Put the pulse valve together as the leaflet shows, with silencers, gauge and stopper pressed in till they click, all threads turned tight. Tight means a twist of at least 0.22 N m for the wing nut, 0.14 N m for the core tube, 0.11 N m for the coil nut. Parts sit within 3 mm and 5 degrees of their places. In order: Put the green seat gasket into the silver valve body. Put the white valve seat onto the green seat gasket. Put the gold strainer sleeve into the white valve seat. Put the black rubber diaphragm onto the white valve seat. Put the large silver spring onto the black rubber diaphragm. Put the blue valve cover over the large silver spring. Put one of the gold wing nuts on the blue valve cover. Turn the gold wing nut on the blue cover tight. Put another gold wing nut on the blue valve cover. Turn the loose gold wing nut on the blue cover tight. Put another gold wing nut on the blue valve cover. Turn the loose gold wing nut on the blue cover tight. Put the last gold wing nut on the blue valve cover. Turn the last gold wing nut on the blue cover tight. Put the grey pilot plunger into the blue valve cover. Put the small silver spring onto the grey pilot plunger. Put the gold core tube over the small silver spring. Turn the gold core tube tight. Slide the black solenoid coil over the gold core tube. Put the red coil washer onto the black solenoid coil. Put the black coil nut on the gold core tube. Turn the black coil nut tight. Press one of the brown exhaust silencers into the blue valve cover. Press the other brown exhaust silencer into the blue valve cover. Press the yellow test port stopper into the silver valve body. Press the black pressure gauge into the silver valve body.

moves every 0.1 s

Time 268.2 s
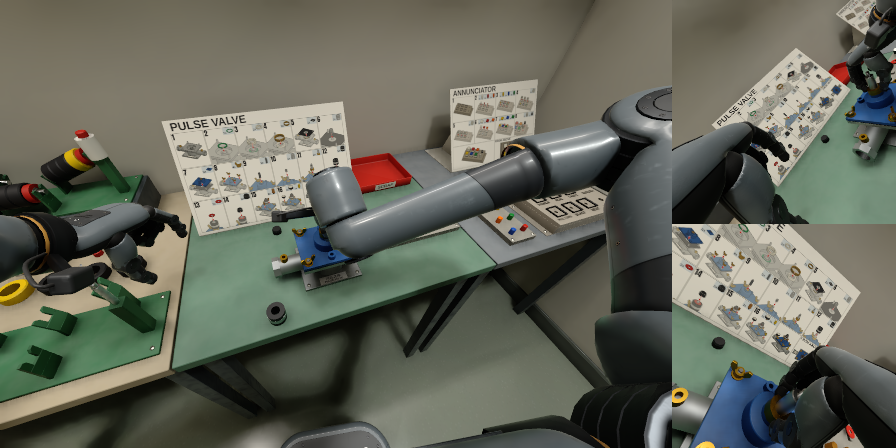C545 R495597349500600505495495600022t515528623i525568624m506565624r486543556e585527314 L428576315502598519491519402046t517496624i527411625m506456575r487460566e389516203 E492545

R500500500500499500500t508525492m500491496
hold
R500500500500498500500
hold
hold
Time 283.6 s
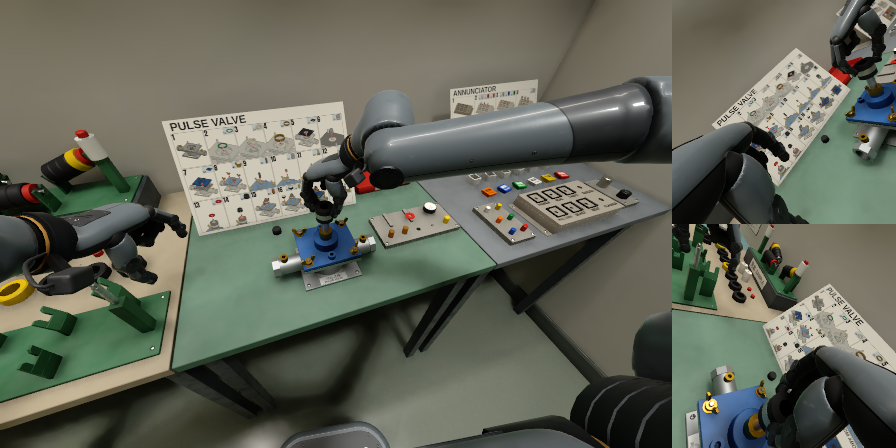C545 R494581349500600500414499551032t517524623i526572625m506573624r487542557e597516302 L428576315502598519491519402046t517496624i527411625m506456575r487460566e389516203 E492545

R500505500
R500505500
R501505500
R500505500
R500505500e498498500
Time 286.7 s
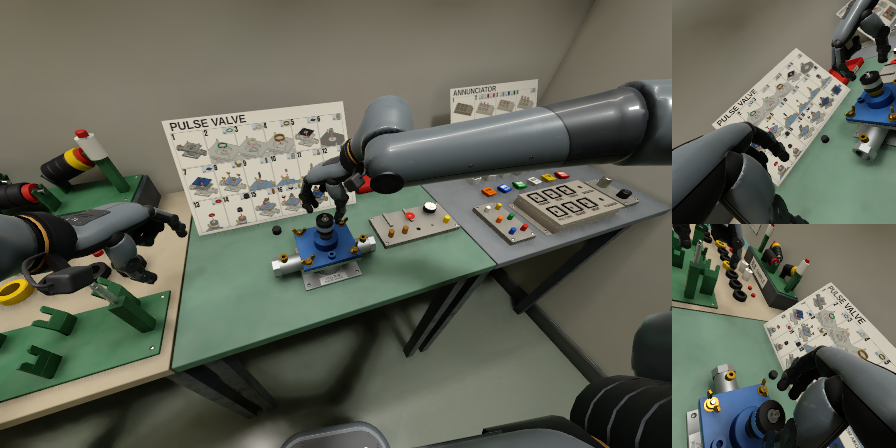C545 R494582349499600500414499552048t516515623i527580625m506580624r487540564e597516302 L428576315502598519491519402046t517496624i527411625m506456575r487460566e389516203 E492545

hold
Rt500496501i500504501m500496499
Rt500488502i501512502m500483489r500500501
Rt501480500i502519500m500470472
Rt501478498i502517499m500470459
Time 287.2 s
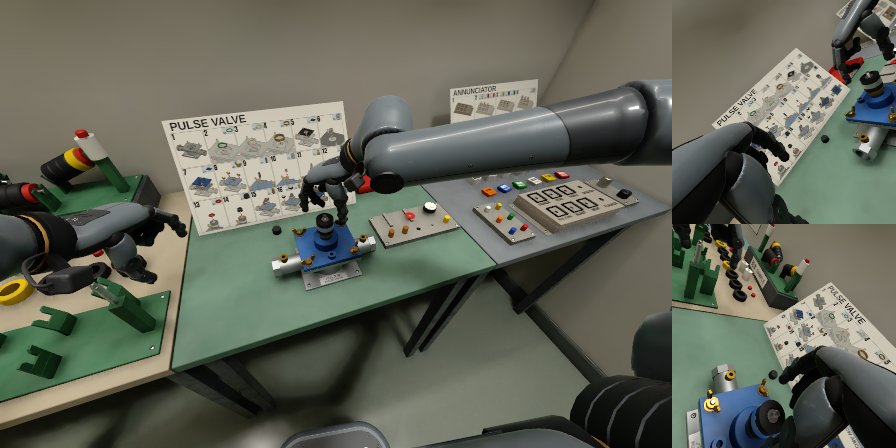C545 R494582349500600500414499552059t517500625i528595626m506555605r487540566e597516302 L428576315502598519491519402046t517496624i527411625m506456575r487460566e389516203 E492545

Rt501484497i502514497m500483465
Rm500494479
hold
Ri500501500m500499496
hold
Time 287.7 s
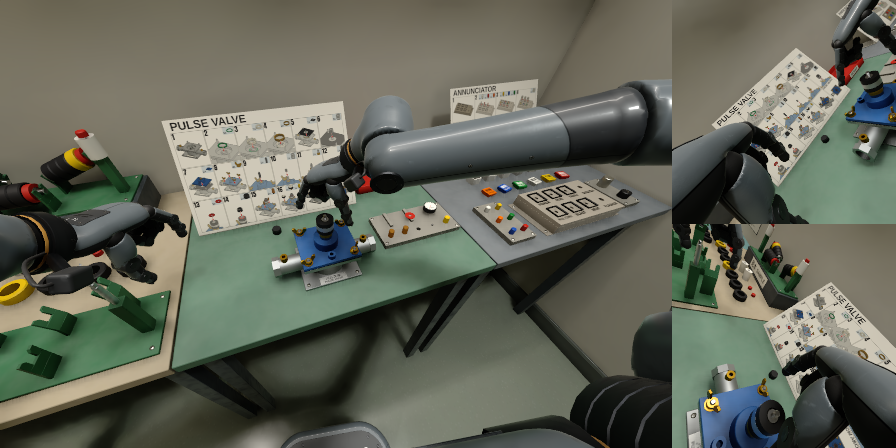C545 R494582349500600500414499552071t517487622i529606623m506544576r487540566e597516302 L428576315502598519491519402046t517496624i527411625m506456575r487460566e389516203 E492545

hold
hold
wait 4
R508497505t500505501i500499500
R517497511t500513501i500494501
R527505517t500516499i499489501
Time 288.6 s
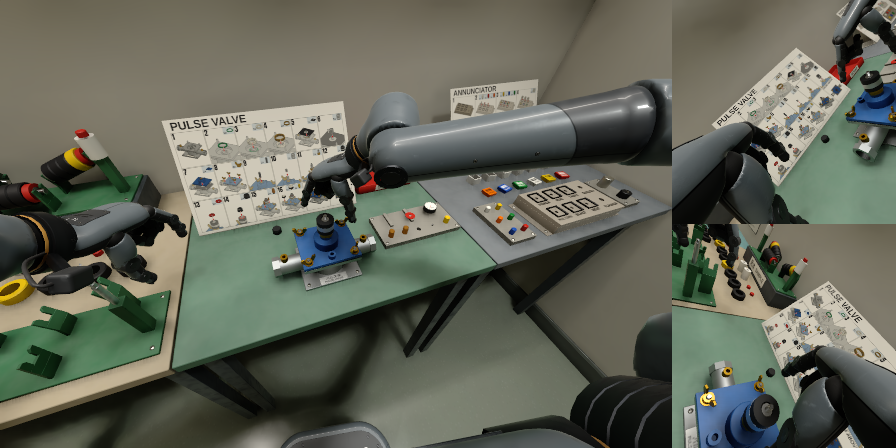C545 R498581351499600501414499552064t517493623i529603624m506544575r487540566e599516300 L428576315502598519491519402046t517496624i527411625m506456575r487460566e389516203 E492545

R534515521t500514495i499485499e512506492
R538521524t500513487i499487495
R537522524t500513486i499488489
R537523524500500499500t500510490i499488486
R538523525t500504495i500491489
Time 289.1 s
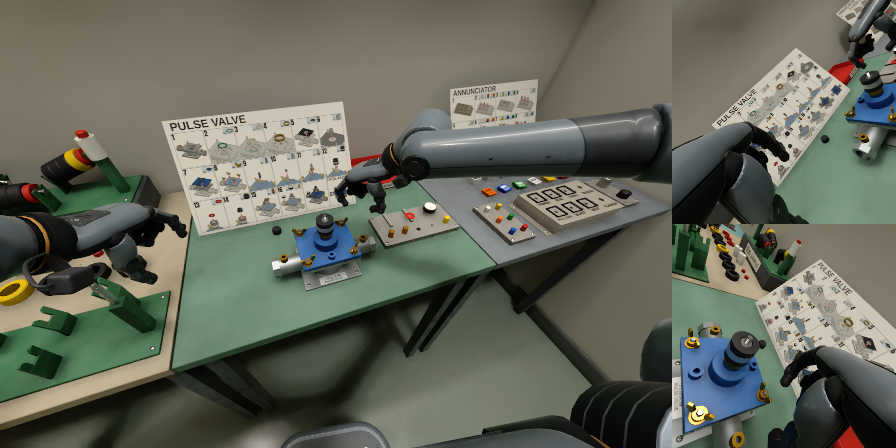C545 R516592364499600500414500551030t517516609i527580615m506544575r487540566e605522297 L428576315502598519491519402046t517496624i527411625m506456575r487460566e388516203 E492545

R538523524t500502499i500497495
R538523524t500501499i500502500e504508499
R538522524t500501500i500499500
R537522524
R537523524
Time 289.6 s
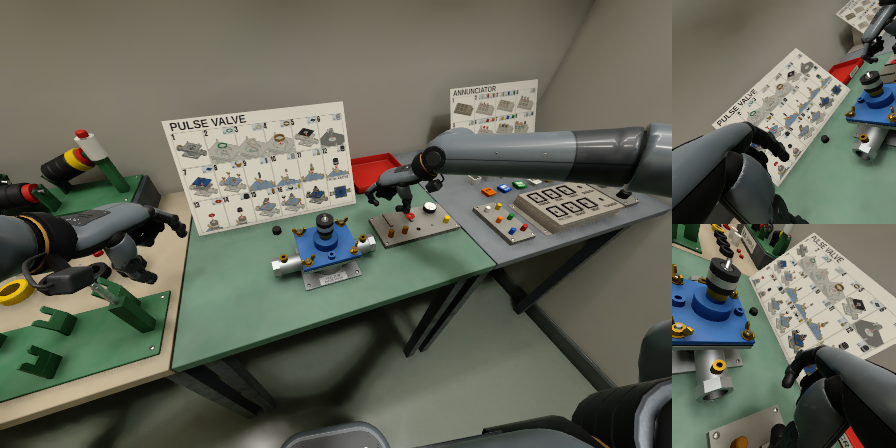C545 R536604377500600500414500551026t518518608i527576609m506544575r487540566e607528297 L428576315502598519491519402046t517496624i527411625m506456575r487460566e389516203 E492545

R537523523
R536522523
R534521522
R529518518e495511508
R521513513
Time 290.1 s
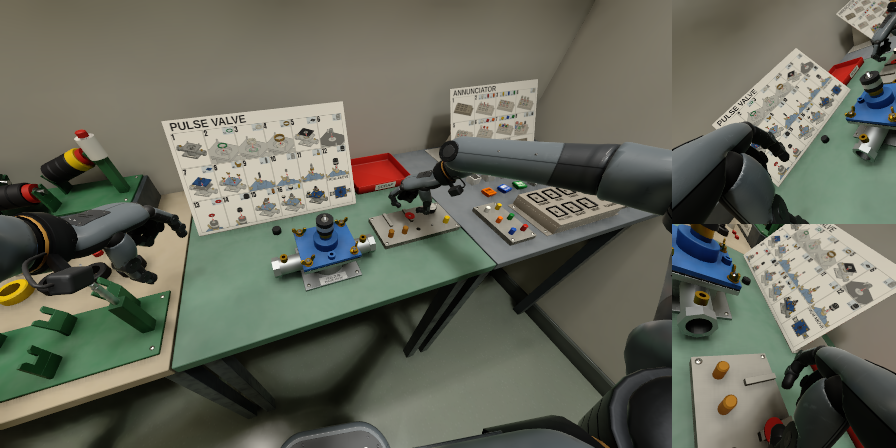C545 R555616389499600500414499551025t518518608i527575609m506544575r487540566e605536301 L428576315502598519491519402046t517496624i527411625m506456575r487460566e388516203 E492545

R511506507501501499500
hold
R500499499500500499500
hold
R500500500
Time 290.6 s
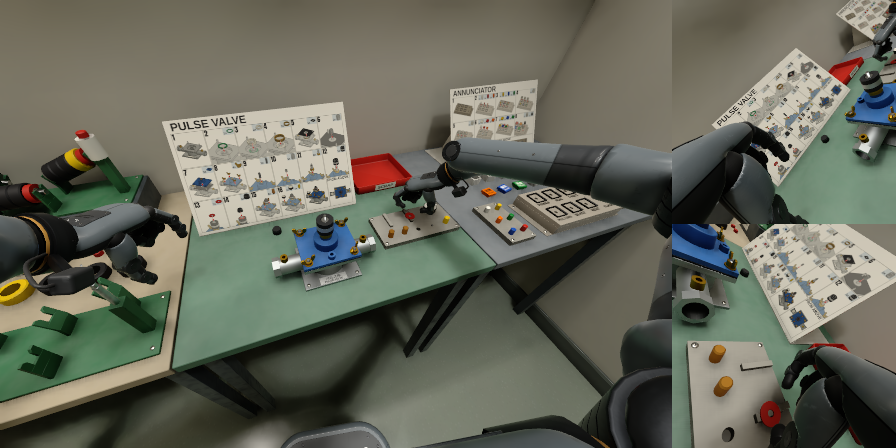C545 R557617391500600500414500552025t518518608i527575609m506544575r487540566e605537302 L428576315502598519491519402046t517496624i527411625m506456575r487460566e389516204 E492545

R500501500
R499505501
R499509501500500501500
R499513501
R499513501
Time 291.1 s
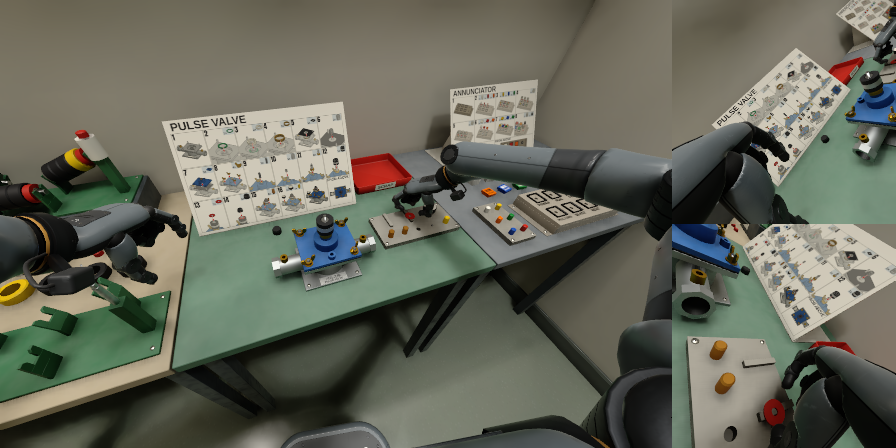C545 R557621391500600500414500552025t518518608i527575609m506544575r487540566e604539303 L428576315502598519491519402046t517496624i527411625m506456575r487460566e389516203 E492545

R500511500
R500508499
R500504500
hold
hold
hold
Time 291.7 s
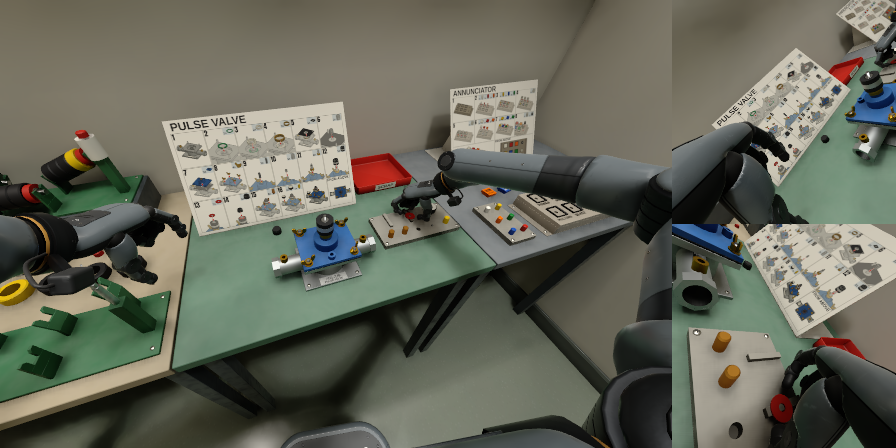C545 R557624391500600500414500552025t518518608i527575609m506544575r487540566e604541304 L428576315502598519491519402046t517496624i527411625m506456575r487460566e388516203 E492545

Rt500505500i500494500
Rt500511500i499489500
Rt500502500i500498499
Rt500503499i500498498m500500497r500500498
Rt500499500i500496500m500500499r500500501
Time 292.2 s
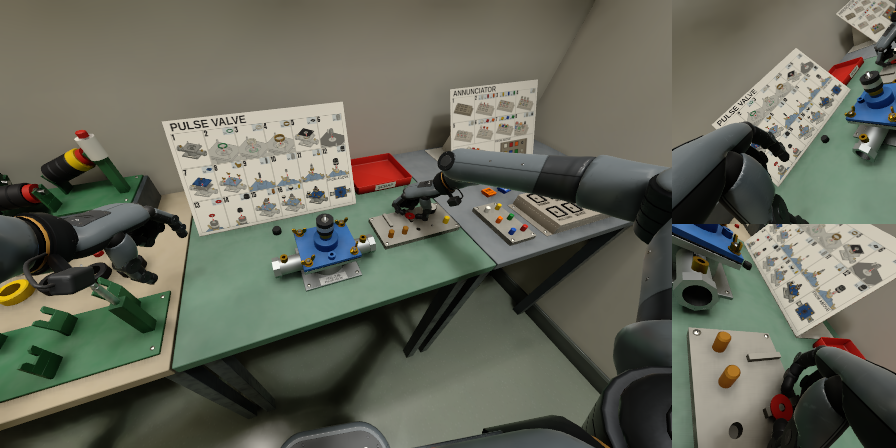C545 R557624391500600500414500552016t518524607i526569608m506544573r487540566e604541304 L428576315502598519491519402046t517496624i527411625m506456575r487460566e388516203 E492545

Rt500504500i500496501m500500501r500500501
Ri500496501m500500502
Rt500504500i500498500
Rt500499499
Rt500501499i500496498m500500498r500500498
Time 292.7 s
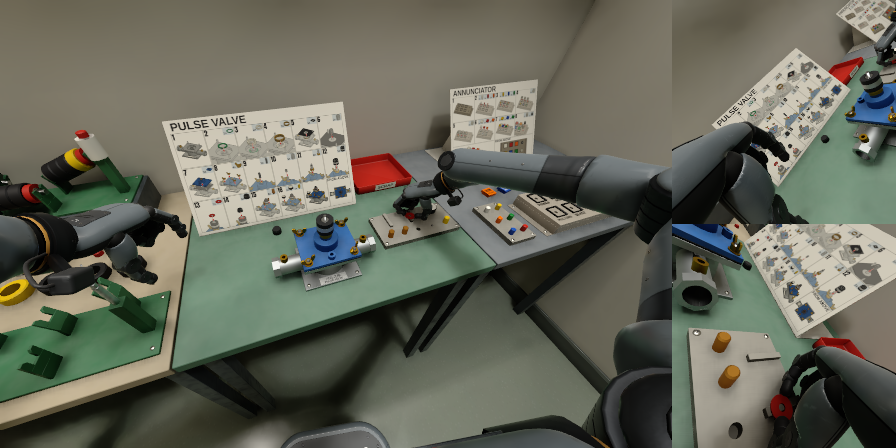C545 R557624391500600500414499552012t517525608i526565609m506544575r487540567e604541304 L428576315502598519491519402046t517496624i527411625m506456575r487460566e388516203 E492545

Rt500502499m500500497r500500497
Rt501504499i500496498
Rm500500497r500500497
Rm500500497r500500497
Rm500500497r500500497
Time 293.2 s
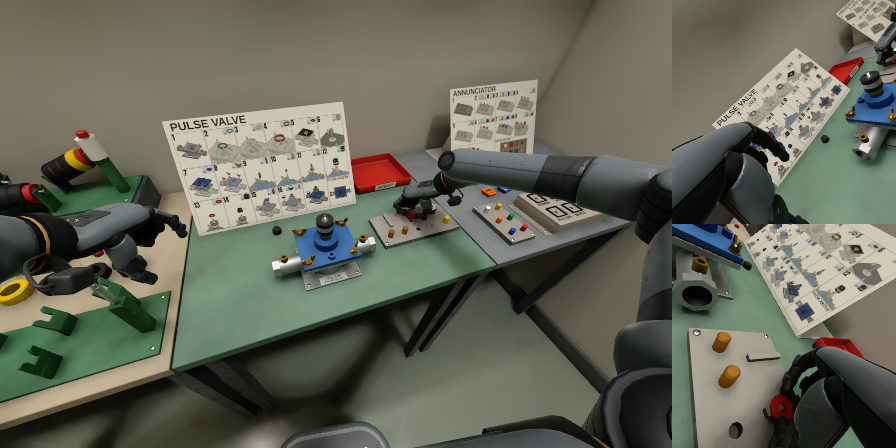C545 R557624391500600500414500552012t517526608i526565609m506544570r487540562e604541304 L428576315502598519491519402046t517496624i527411625m506456575r487460566e388516203 E492545

R499499500m500500497r500500497
R499497500
R496491497m500500497r500501498
R490483493
R480477488
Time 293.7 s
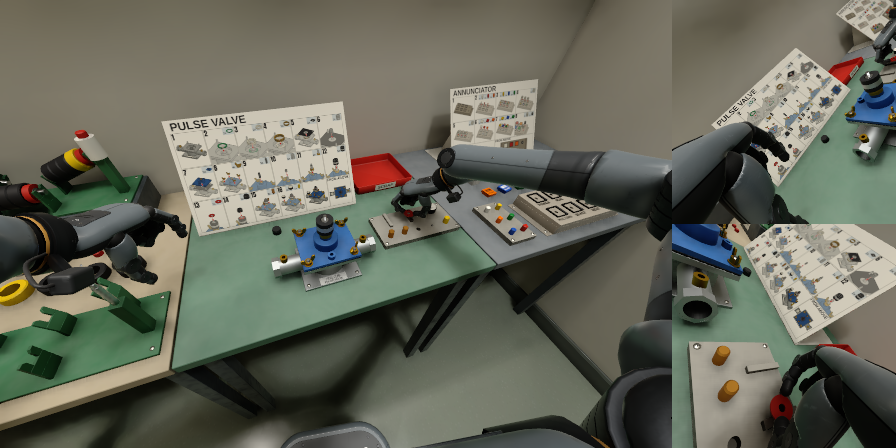C545 R554619389500600500414500552012t517526608i526565609m506544566r487541559e605539302 L428576315502598519491519402046t517496624i527411625m506456575r487460566e388516203 E492545

R471473482m500501499r500501499e503478492
R465471478
R462471477
R462472477
R462471477
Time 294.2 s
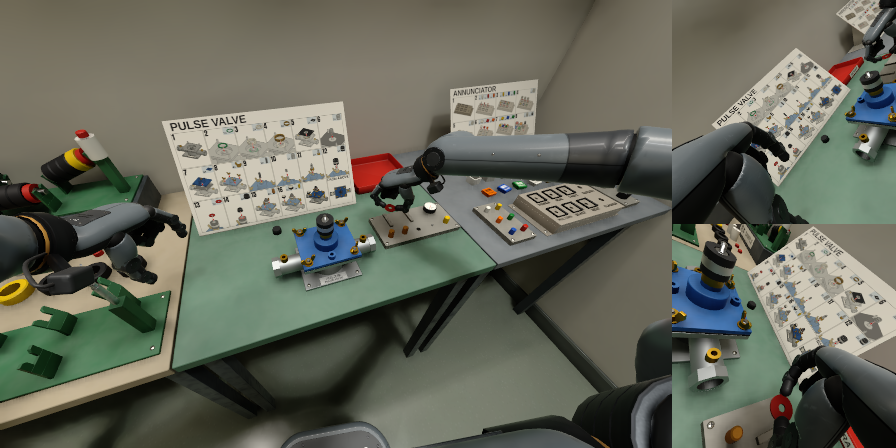C545 R535604377500600501414500552012t518526608i526565609m506545565r487542558e606528298 L428576315502598519491519402046t517496624i527411625m506456575r487460566e388516203 E492545

R463471477
R462471476e495484498
R462471476e493484500
R461471476499499500500e493486501
R461472476e491487503
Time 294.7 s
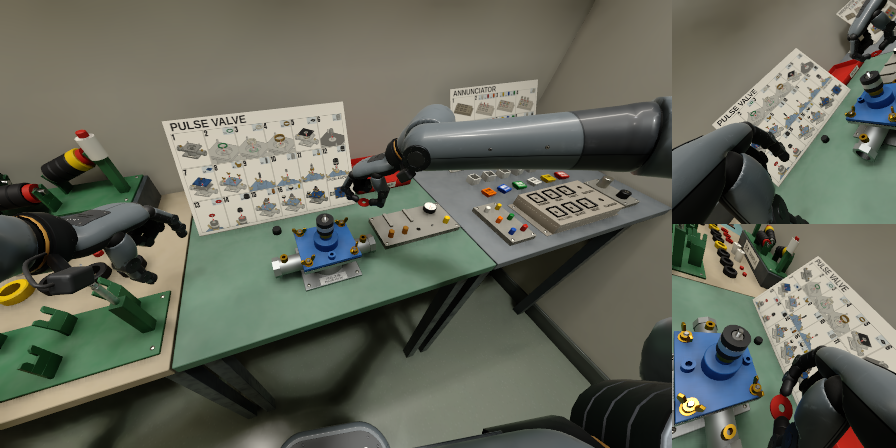C545 R515588364500600500414500551012t518526608i526565609m506545565r487542558e604520297 L428576315502598519491519402046t517496624i527411625m506456575r487460566e389516203 E492545

R461473476e489486504
R461477476e488487505
R461483476e485489508
R467495480e486493509
R478511486
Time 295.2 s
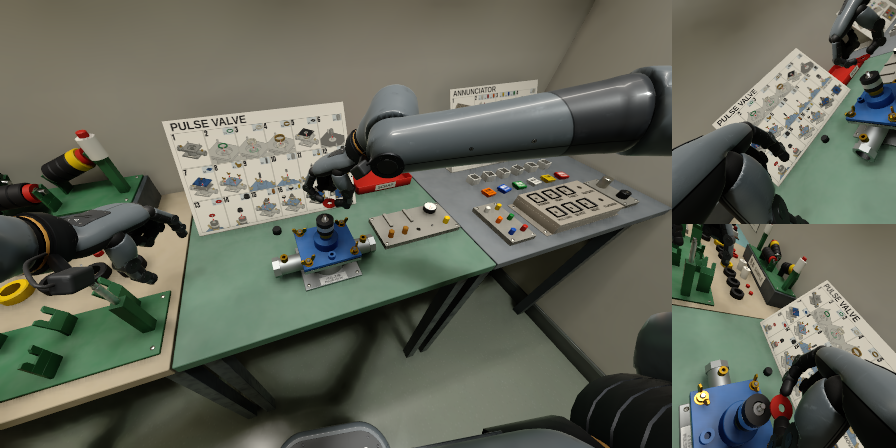C545 R496581352501600500414501551012t518526608i526565609m506545565r487542558e597514301 L428576315502598519491519402046t517496624i527411625m506456575r487460566e389516204 E492545

R489516493499500501500
R497509498
hold
hold
R500500499
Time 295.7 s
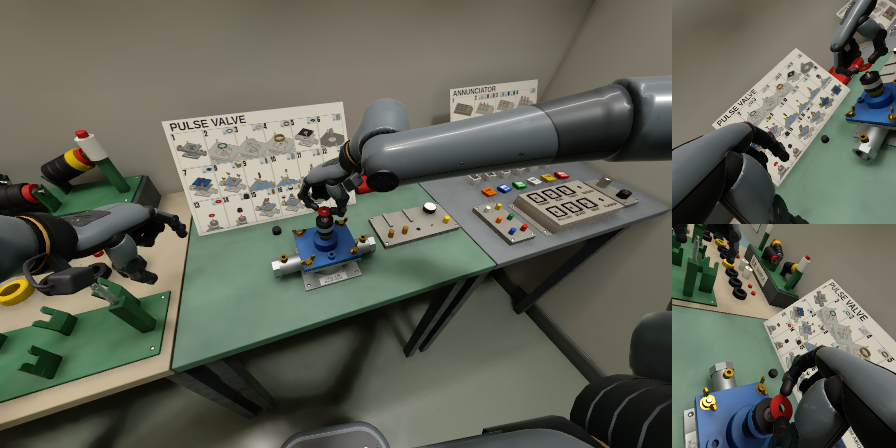C545 R494584351500600499414500551012t518526608i526565609m506545565r487542558e595515303 L428576315502598519491519402046t517496624i527411625m506456575r487460566e388516203 E492545

R500502499500500499500
R500504500500500498500
R501505500
R501505499500500499500
R500504499
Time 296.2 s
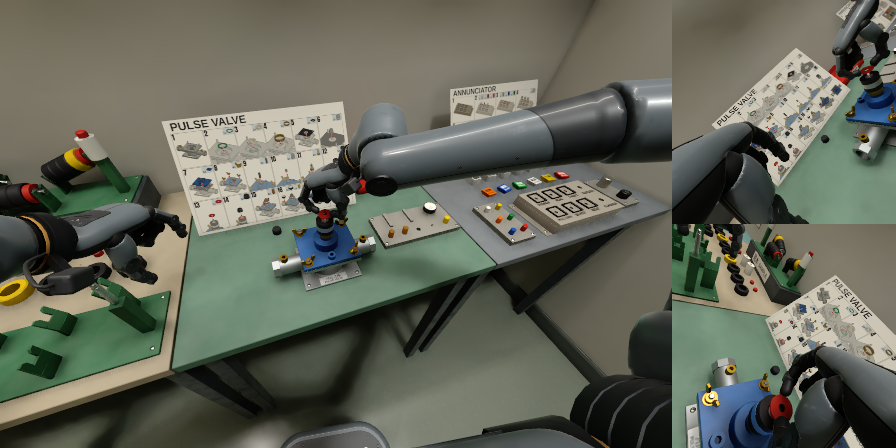C545 R494586350502600499414502551012t518526608i526565609m506545565r487542558e594515303 L428576315502598519491519402046t517496624i527411625m506456575r487460566e388516203 E492545

hold
R500502500
R500502500
R500503500
R500503500
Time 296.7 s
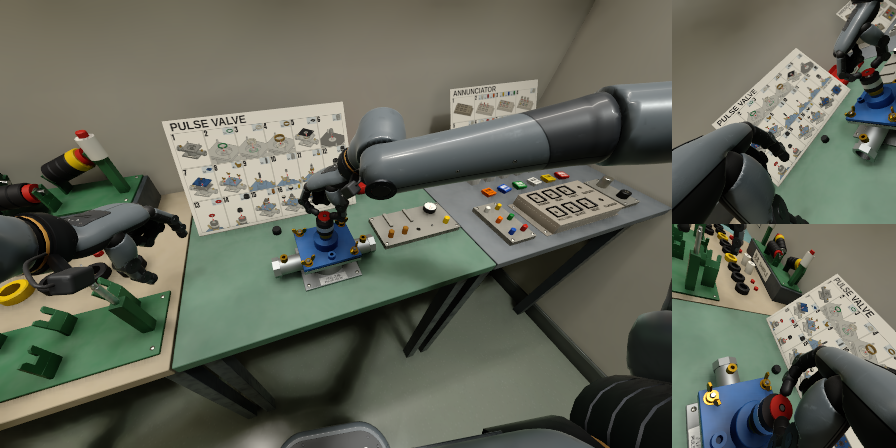C545 R494588350502600499414502551012t518526608i526565609m506545565r487542558e594516304 L428576315502598519491519402046t517496624i527411625m506456575r487460566e388516203 E492545

R500503500
R500503500
R500504500
R500503500
R500502500
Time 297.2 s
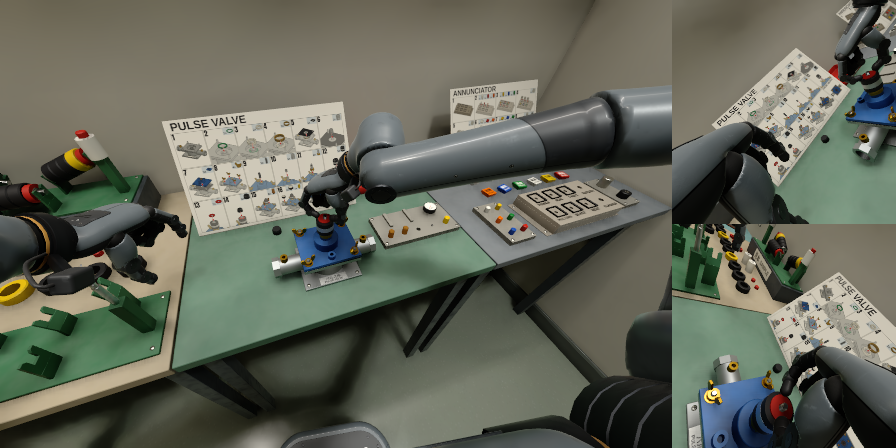C545 R494589350502600499414502551012t518526608i526565609m506545565r487542558e594517304 L428576315502598519491519402046t517496624i527411625m506456575r487460566e388516203 E492545

hold
hold
hold
Rt500502499i500498500
R500499500t499500500i500499500
R500498500t500499500i500501500
